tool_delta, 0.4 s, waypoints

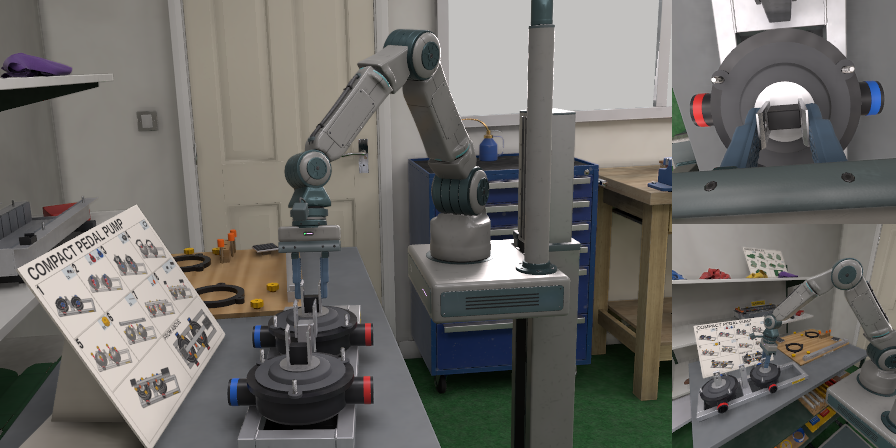R -62 404 1224, -1 97 -26, -100 0 4, 36. Base. Camera 1399, -1 22 98, 100 4 0

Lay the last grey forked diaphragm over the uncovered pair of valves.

R500500501501501500510 B500500500
